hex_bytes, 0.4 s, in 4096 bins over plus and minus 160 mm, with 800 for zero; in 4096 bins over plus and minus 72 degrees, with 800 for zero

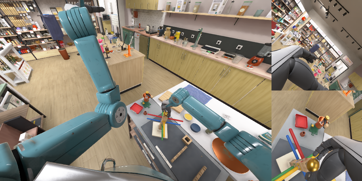R 217 562 354, 11 95 -30, -15 31 94, 45, tips 15 17 124, 24 76 125, 6 77 125. L -194 16 505, 27 -5 96, 96 0 -27, 96, tips 15 12 123, 21 -106 124, 4 -106 125. Base. Camera 852, 0 69 72, 100 0 0

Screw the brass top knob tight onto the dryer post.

8247F180C7C767C3348AF7FE80C800800800800800800800800800800800800800000800800800800800800800800800800800800
